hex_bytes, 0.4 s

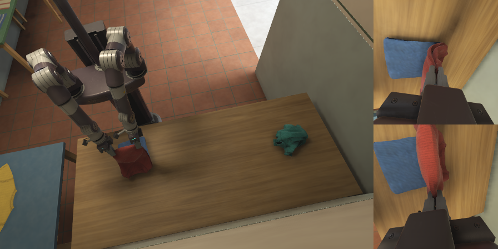R -503 1066 352, 19 94 -29, 29 -33 -90, 8. L -358 1065 392, 3 94 -35, 29 -34 -89, 7. Base. Camera 2073, -7 90 44, 100 7 0

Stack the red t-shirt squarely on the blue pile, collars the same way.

7EC73185F7658067F6F4B80273185E7777B1811F3E800800800
